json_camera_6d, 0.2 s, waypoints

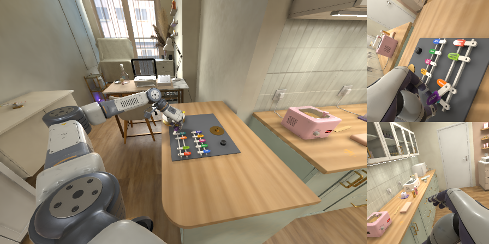R 498 94 -15, 20 0 98, 96 -21 -20, 96, tips 15 -12 123, 21 106 124, 4 106 125, -13 107 122, -28 104 102. L -37 31 699, 9 65 75, -95 -17 27, 6, tips 15 -32 125, 15 -62 126, 6 -44 68, -10 -41 60, -22 -40 55. Base. Head 43 34. Camera 493, 0 -83 -56
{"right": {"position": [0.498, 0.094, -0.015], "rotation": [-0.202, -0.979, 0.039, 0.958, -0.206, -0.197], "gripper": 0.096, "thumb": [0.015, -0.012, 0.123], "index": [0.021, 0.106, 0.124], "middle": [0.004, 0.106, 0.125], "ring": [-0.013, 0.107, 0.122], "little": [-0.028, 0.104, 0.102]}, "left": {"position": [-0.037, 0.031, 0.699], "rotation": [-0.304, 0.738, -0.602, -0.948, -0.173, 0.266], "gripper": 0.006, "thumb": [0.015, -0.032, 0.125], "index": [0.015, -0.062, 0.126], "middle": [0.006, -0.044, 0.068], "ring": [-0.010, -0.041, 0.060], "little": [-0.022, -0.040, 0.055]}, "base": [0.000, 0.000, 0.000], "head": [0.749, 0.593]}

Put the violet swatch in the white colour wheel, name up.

{"right": {"position": [0.498, 0.094, -0.015], "rotation": [-0.202, -0.979, 0.039, 0.958, -0.206, -0.198], "gripper": 0.096, "thumb": [0.015, -0.012, 0.123], "index": [0.021, 0.106, 0.124], "middle": [0.004, 0.106, 0.125], "ring": [-0.013, 0.107, 0.122], "little": [-0.028, 0.104, 0.102]}, "left": {"position": [-0.053, 0.014, 0.714], "rotation": [0.023, 0.771, -0.636, -1.000, 0.015, -0.018], "gripper": 0.000, "thumb": [0.015, -0.037, 0.123], "index": [0.016, -0.056, 0.124], "middle": [0.006, -0.044, 0.068], "ring": [-0.010, -0.041, 0.060], "little": [-0.021, -0.040, 0.055]}, "base": [0.000, 0.000, 0.000], "head": [0.748, 0.593]}
